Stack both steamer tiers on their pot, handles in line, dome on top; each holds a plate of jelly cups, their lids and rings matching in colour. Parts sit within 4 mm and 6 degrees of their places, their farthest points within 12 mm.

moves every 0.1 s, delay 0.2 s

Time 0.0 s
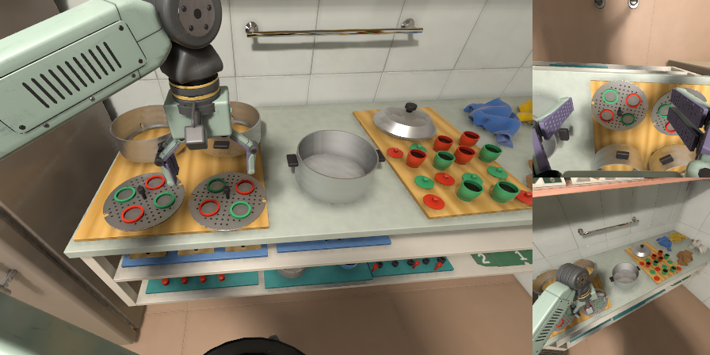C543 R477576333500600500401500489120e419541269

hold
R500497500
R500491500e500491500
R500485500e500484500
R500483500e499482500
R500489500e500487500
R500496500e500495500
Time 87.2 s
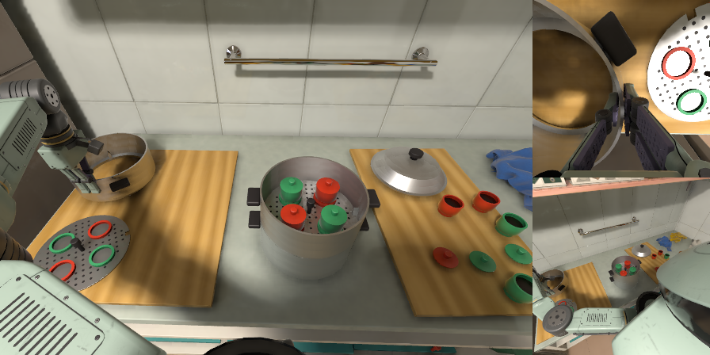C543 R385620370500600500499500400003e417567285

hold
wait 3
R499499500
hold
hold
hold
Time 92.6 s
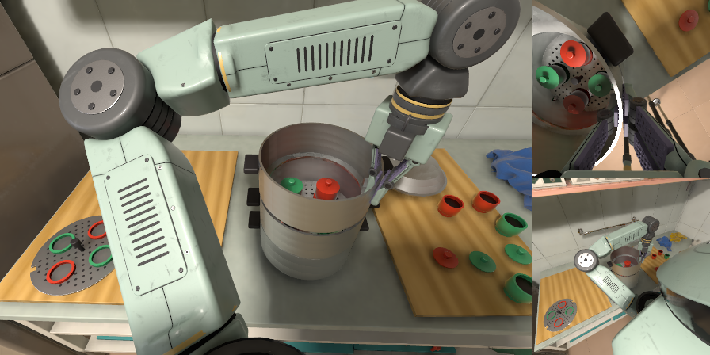C543 R547578326497600503578504438003e461536318

hold
R500500500
hold
hold
hold
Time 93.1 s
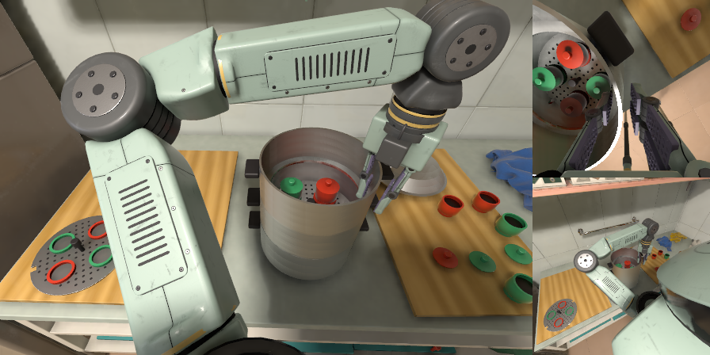C543 R547581326497600503578504438026e460537319

hold
R500492500
R499483500
R495471500
R488465500500500500510
R472471501
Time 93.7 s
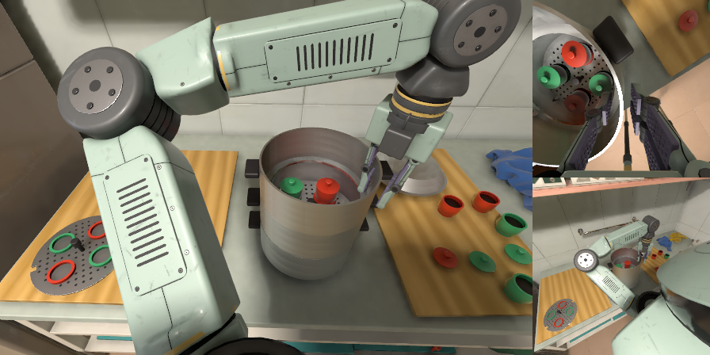C543 R547576326497600503578504438026e460536318

R457483502e468509486
R448493502
R446498502
R445501502e459515471
R445501502499501500500e461507462
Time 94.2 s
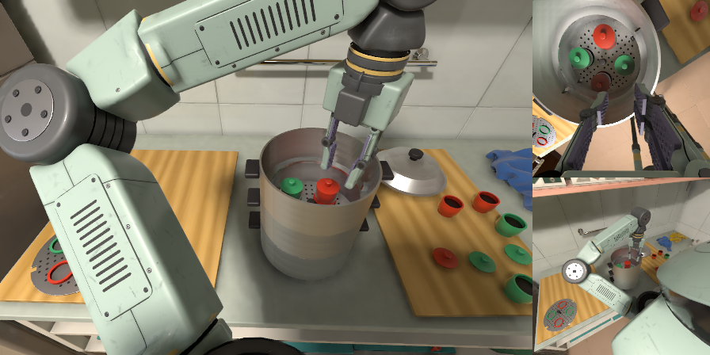C543 R527565327498600503578504438036e448537311

R445500502e463501454
R445501502e467499451
R446503501e472501452
R446506502e476501451
R448511502e481501453
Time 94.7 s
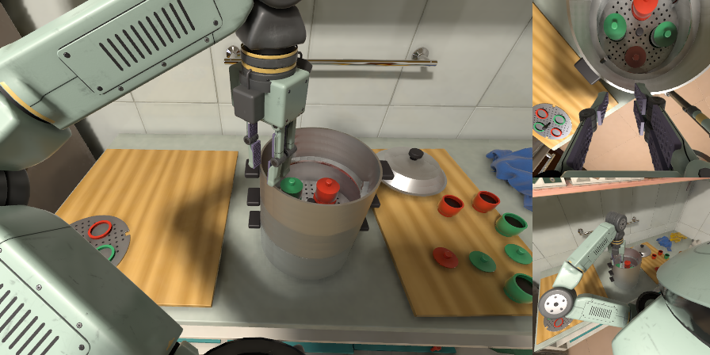C543 R497565328498600502578503437036e428541290

R448516502499500500500e483506456
R451519501e486509461
R452521502e489509464
R452523502e492506464
R451523502e494506467
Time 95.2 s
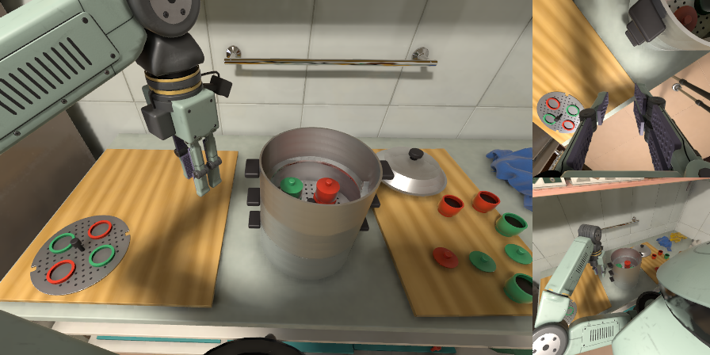C543 R470573329499600501577501437036e417544266

R452522502500500500500e494510473
R451523502e497505474
R452523502e498506478
R452522501e496513485
R451523502500500500500e496514488
